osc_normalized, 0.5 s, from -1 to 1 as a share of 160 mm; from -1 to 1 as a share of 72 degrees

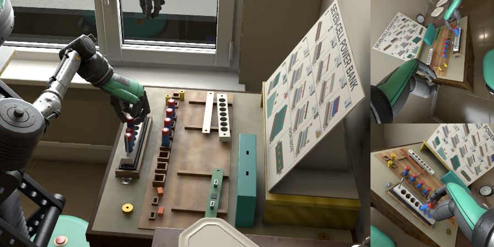R 384 5 917, 0 -1 -100, 98 20 -1, 10, tips 15 33 124, 23 57 125, 6 59 125, -10 42 56, -22 41 51. L 373 360 1023, 0 0 -100, -62 78 0, 13, tips 15 -33 124, 24 -61 126, 6 -61 125, -10 -41 66, -22 -39 59. Base. Camera 626 -1024 1714, -8 79 -61, 99 11 0

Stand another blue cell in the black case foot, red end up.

[0.008, 0.020, -0.021, -0.020, -0.009, 0.000, 1.00, 0.000, 0.000, 0.000, 0.000, 0.000, 0.000, 0.000, 0.000, 0.000, 0.000, 0.000, 0.000, 0.000, 0.000, 0.000, 0.000, 0.000, 0.000, 0.000, 0.000, 0.000, 0.72, 0.000, 0.000, 0.000, 0.000, 0.000, 0.000, 0.000, 0.000, 0.000, 0.000, 0.000, 0.000, 0.000, 0.000, 0.000, 0.000, 0.000, 0.000]
